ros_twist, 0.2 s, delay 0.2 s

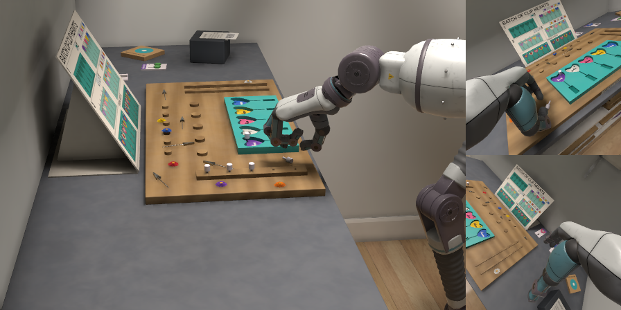R 538 -547 283, 0 0 -100, 100 0 0, 119, tips 21 -14 152, 30 130 154, 6 130 155. L 719 94 53, -6 -22 -97, -82 57 -7, 10, tips 24 -36 133, 26 -80 135, 9 -54 93. Camera 1542 1374 696, -43 -81 -40, -88 47 0

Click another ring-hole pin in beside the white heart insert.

right_twist: {linear: {x: 0.000, y: 0.000, z: 0.000}, angular: {x: 0.00, y: 0.00, z: 0.00}}
right_gripper: {position: 0.119}
right_thumb: {thumb_x: 0.000, thumb_y: 0.000, thumb_z: 0.000}
right_index: {index_x: 0.000, index_y: 0.000, index_z: 0.000}
right_middle: {middle_x: 0.000, middle_y: 0.000, middle_z: 0.000}
left_twist: {linear: {x: -0.002, y: 0.005, z: 0.000}, angular: {x: -0.34, y: 0.04, z: 1.28}}
left_gripper: {position: 0.010}
left_thumb: {thumb_x: 0.000, thumb_y: 0.000, thumb_z: 0.000}
left_index: {index_x: 0.000, index_y: 0.000, index_z: 0.000}
left_middle: {middle_x: 0.000, middle_y: 0.000, middle_z: 0.000}
